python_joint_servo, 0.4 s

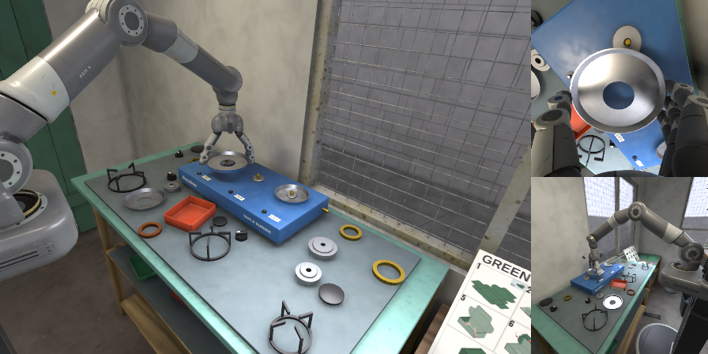R joints -21 50 -7 73 -12 67 19, 704 200 1012, 0 0 -100, 91 -41 0, 152, tips 0 -94 175, 30 82 178, 0 90 178, -30 82 178. Torso joints 867. Base. Camera 125 -688 1515, 57 66 -48, 77 -63 5
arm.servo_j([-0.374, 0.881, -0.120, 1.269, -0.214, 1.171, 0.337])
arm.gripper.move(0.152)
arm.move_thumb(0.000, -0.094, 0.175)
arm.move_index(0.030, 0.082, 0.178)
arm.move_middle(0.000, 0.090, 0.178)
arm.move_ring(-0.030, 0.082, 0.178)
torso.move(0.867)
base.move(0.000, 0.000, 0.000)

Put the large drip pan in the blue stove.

arm.servo_j([-0.451, 1.074, -0.167, 0.913, -0.228, 1.364, 0.525])
arm.gripper.move(0.145)
arm.move_thumb(0.000, -0.079, 0.180)
arm.move_index(0.030, 0.071, 0.180)
arm.move_middle(0.000, 0.084, 0.180)
arm.move_ring(-0.030, 0.072, 0.180)
